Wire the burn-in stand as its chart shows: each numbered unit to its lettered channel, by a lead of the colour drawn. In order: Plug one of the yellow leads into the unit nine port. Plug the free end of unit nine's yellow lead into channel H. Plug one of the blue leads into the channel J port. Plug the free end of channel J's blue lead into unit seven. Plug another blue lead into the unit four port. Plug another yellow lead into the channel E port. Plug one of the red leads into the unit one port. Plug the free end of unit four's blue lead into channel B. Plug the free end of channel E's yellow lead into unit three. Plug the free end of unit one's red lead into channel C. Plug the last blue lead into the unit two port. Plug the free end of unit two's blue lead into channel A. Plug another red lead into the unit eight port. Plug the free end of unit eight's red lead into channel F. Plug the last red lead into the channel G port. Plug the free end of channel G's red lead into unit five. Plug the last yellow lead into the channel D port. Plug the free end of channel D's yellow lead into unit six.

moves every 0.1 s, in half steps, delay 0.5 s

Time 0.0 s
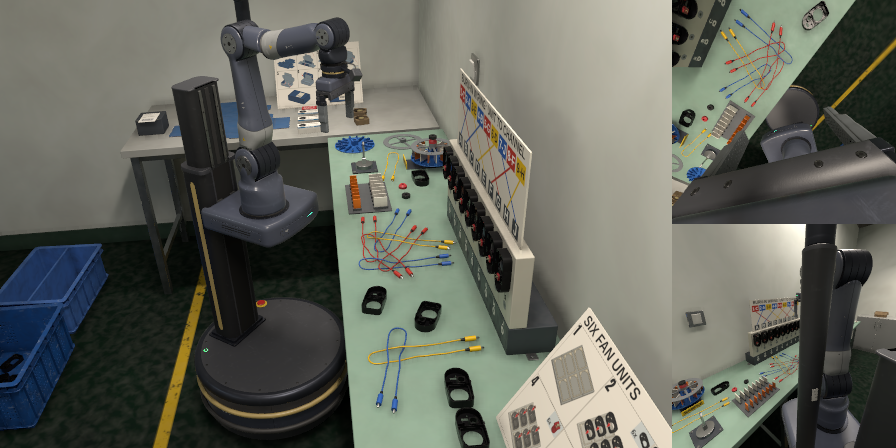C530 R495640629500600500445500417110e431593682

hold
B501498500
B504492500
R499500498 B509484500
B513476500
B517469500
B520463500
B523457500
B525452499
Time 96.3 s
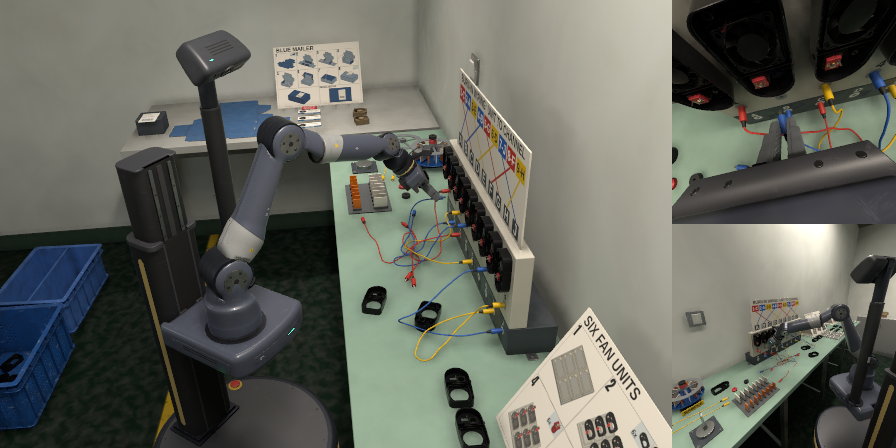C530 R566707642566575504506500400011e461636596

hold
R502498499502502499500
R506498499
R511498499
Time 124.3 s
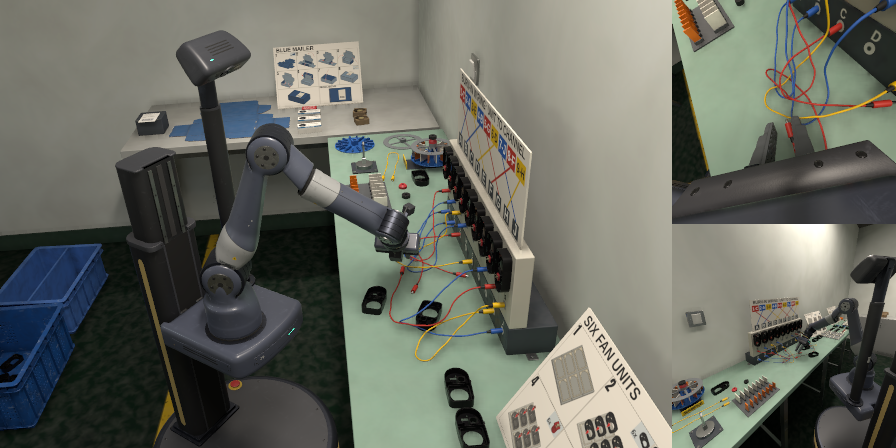C530 R534724595517575564597500475023e457629564

R496534502500496500500
R496546502500496500500
R496548502500496500500
R496540502
R497524499
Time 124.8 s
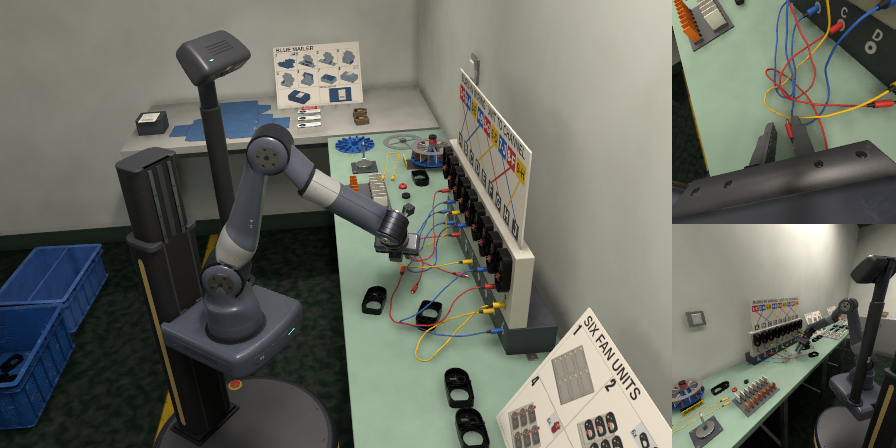C530 R534724595517575564597500475023e457629564

R497510499
hold
R497502499500500500477
hold
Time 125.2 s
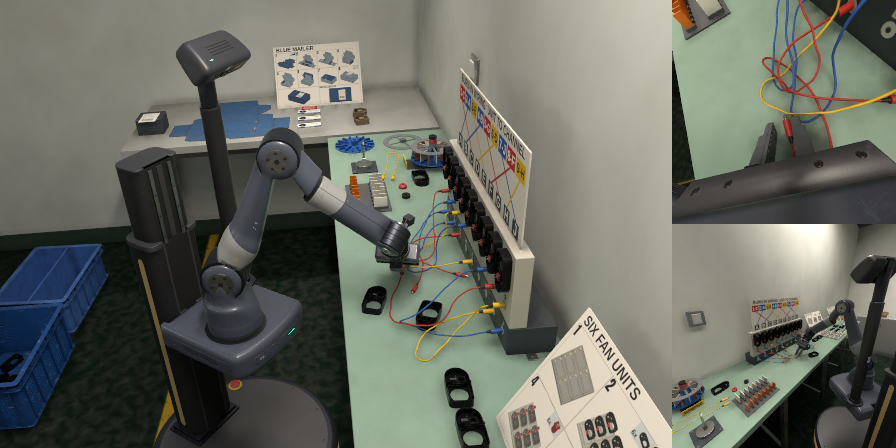C530 R533733596515575564598500478023e463632564

hold
hold
hold
hold
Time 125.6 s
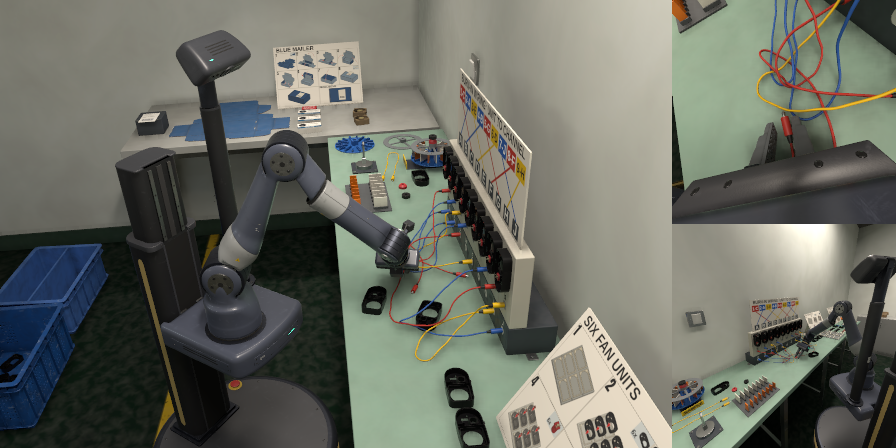C530 R533737596515575564598499478023e465633563

hold
hold
R498480501
R499458498498502501500
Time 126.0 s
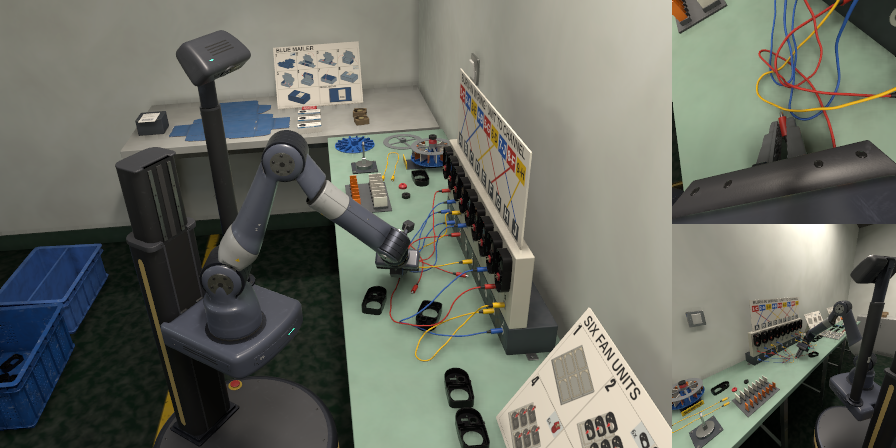C530 R533737596515575564598499478010e465633563

R511442490500514500500
R521436485502526499500
R528446479500532500500
R531460477500534500500
R535474476500536500500
R534484474500538500500
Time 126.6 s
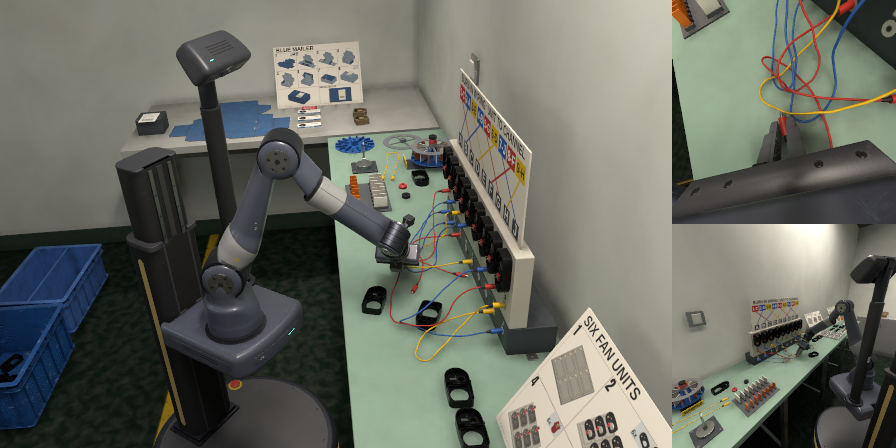C530 R534731596516575564597499476010e463632564

R530492476499538498500
R530496476499538498500
R532500475500538500500
R531500473500538500500
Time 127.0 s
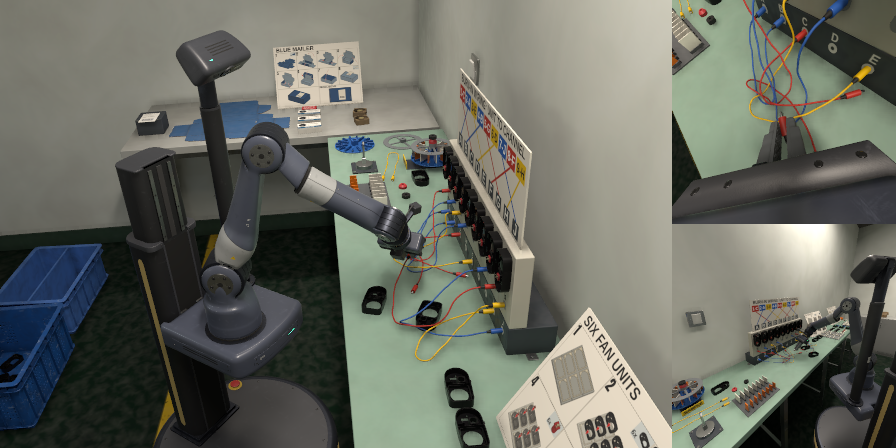C530 R540721591531575558588500453010e455628564

R529498474499536498500
R528498472499536498500
R528500472500538500500
R529500474500538500500
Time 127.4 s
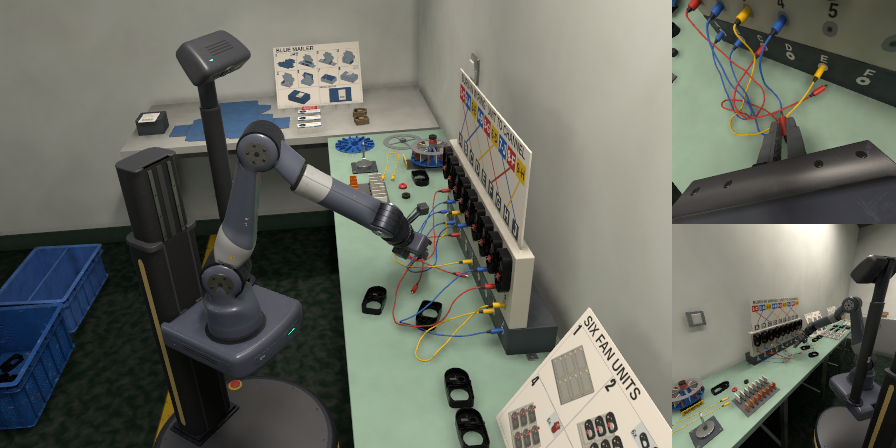C530 R548719586546575547571500430010e452627564

R528498475499536498500
R527500473499538498500
R528502472502538499500
R531506473502536499500
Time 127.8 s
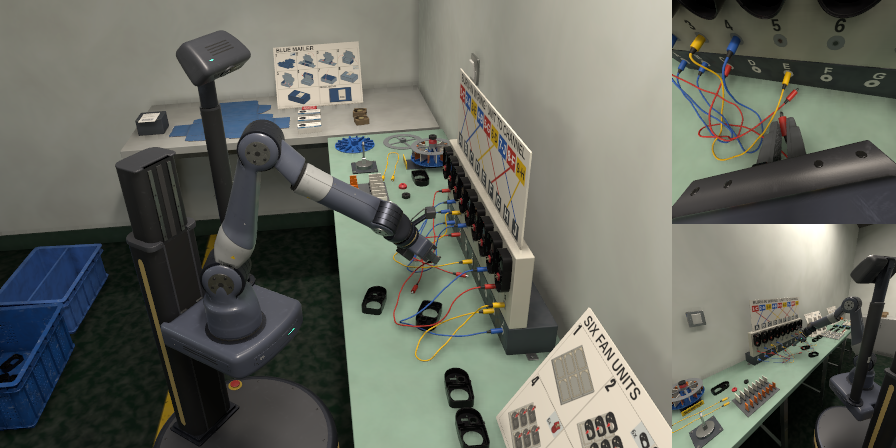C530 R555719580558575532549500413010e452627565

R536522479500526500500
R544534489500518500500
R538532494
R526522498
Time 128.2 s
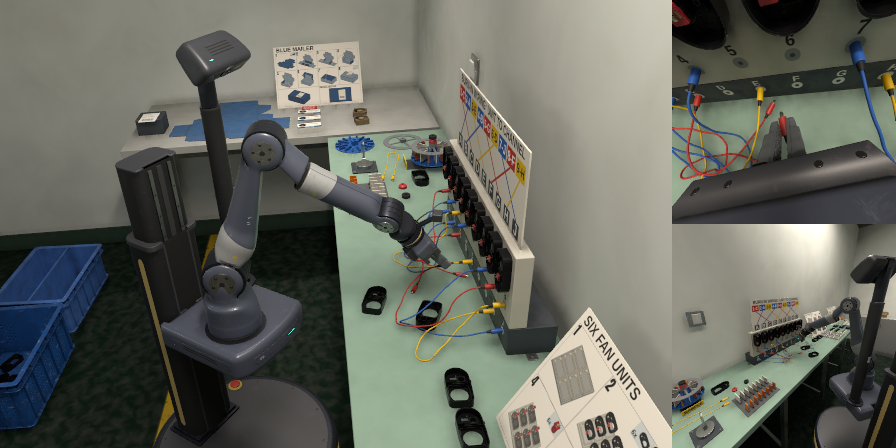C530 R561720574565575514522500402010e454628567

R513512498
R504506500
hold
hold
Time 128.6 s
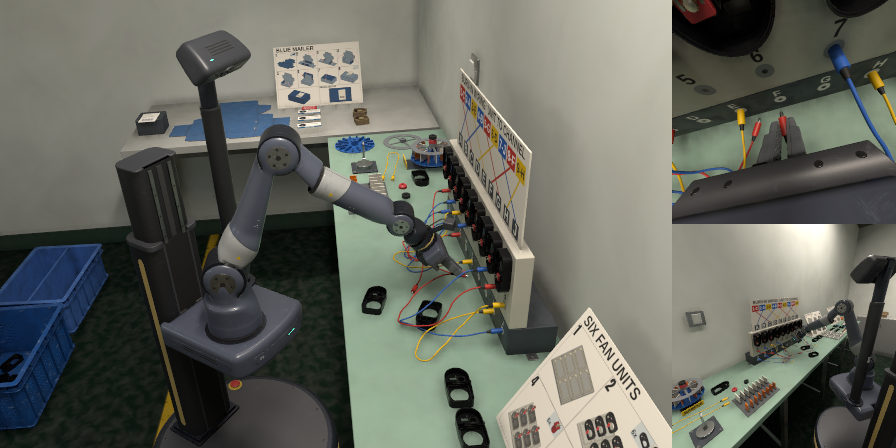C530 R570725570566575503505500400010e462631568

hold
R504498498
R509498500498502501500
R511500499
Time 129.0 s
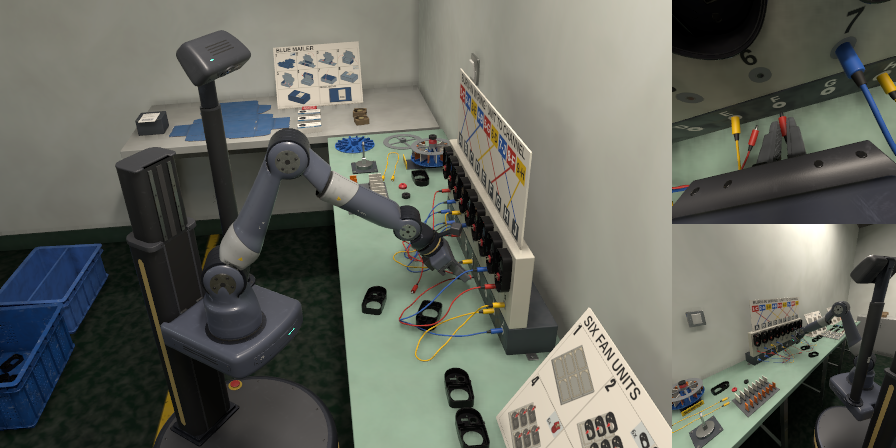C530 R573728570566575503504500400010e467634568

R512500501
R513498500
R513498500
R516498501
R518498500
